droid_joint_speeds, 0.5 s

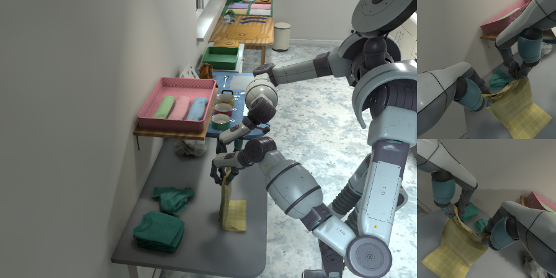R joints 77 27 -83 123 26 -85 80, 565 116 1001, 8 12 -99, 97 23 11, 0, tips 21 46 154, 31 62 155, 6 61 154. L joints 25 51 -16 132 40 -73 33, 564 236 998, 8 -11 -99, -97 21 -10, 0, tips 20 -47 154, 31 -64 155, 6 -63 154. Torso joints 537. Base. Camera 456 1285 1892, 13 -82 -56, -99 -15 -1

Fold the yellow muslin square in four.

[-0.04, 0.00, -0.09, -0.10, -0.23, 0.13, 0.00, 1.00, 0.000, 0.000, 0.000, 0.000, 0.000, 0.000, 0.000, 0.000, 0.000, -0.07, -0.07, -0.02, -0.11, -0.16, 0.22, -0.06, 1.00, 0.000, 0.000, 0.000, 0.000, 0.000, 0.000, 0.000, 0.000, 0.000, 0.000, 0.000, 0.000, 0.000]
